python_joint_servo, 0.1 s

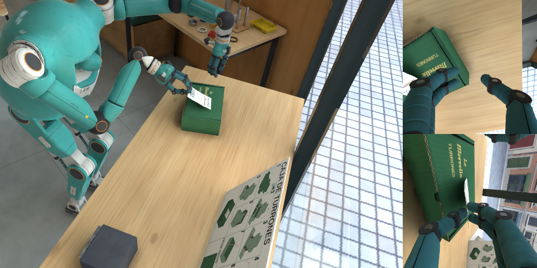R joints 62 -5 -40 110 154 96 -143, 529 100 138, 87 12 -48, 47 11 88, 0, tips 0 -12 145, 12 3 145, -12 4 146. L joints 101 65 -61 77 90 -98 -73, 599 285 138, 0 0 -100, 31 95 0, 36, tips 0 28 145, 12 -26 147, -12 -26 147. Torso joints 396. Base. Camera 847 -929 959, -16 69 -70, 94 32 10
right.servo_j([1.081, -0.087, -0.690, 1.924, 2.683, 1.681, -2.493])
right.gripper.move(0.000)
right.move_thumb(0.000, -0.012, 0.145)
right.move_index(0.012, 0.003, 0.145)
right.move_middle(-0.012, 0.004, 0.146)
left.servo_j([1.766, 1.133, -1.064, 1.341, 1.572, -1.717, -1.278])
left.gripper.move(0.036)
left.move_thumb(0.000, 0.028, 0.145)
left.move_index(0.012, -0.026, 0.147)
left.move_middle(-0.012, -0.026, 0.147)
torso.move(0.396)
base.move(0.000, 0.000, 0.000)

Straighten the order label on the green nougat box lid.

right.servo_j([1.111, -0.103, -0.669, 1.886, 2.673, 1.680, -2.479])
right.move_thumb(0.000, -0.011, 0.144)
right.move_index(0.012, 0.002, 0.145)
right.move_middle(-0.012, 0.002, 0.145)
left.servo_j([1.785, 1.148, -1.096, 1.374, 1.587, -1.704, -1.072])
left.gripper.move(0.082)
left.move_thumb(0.000, 0.054, 0.145)
left.move_index(0.012, -0.053, 0.147)
left.move_middle(-0.012, -0.053, 0.147)
